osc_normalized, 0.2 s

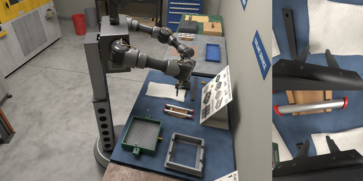R 519 -127 915, -1 1 -100, -94 33 1, 55. L 562 13 916, -3 1 -100, -85 52 2, 54. Base. Camera 80 -1341 1954, 6 78 -62, 100 -9 -3

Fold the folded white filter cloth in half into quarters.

[0.001, 0.004, 0.001, -0.001, 0.001, -0.100, -0.01, 0.096, 0.017, 0.005, 0.006, 0.005, 0.120, 0.00, 0.000, 0.000, 0.000]
